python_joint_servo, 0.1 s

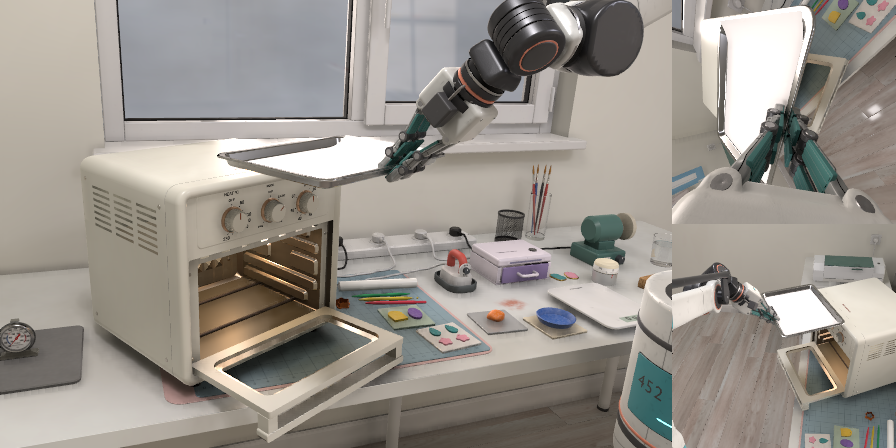R joints -3 8 115 -39 74 -19, 613 -127 432, 31 -60 -74, -35 66 -67, 8. Torso joints 105. Camera 1011 652 614, -34 -89 -30, -94 35 4
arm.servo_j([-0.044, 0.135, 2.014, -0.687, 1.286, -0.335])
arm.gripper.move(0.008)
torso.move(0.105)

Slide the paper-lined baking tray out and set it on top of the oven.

arm.servo_j([-0.038, 0.142, 2.020, -0.705, 1.276, -0.334])
arm.gripper.move(0.000)
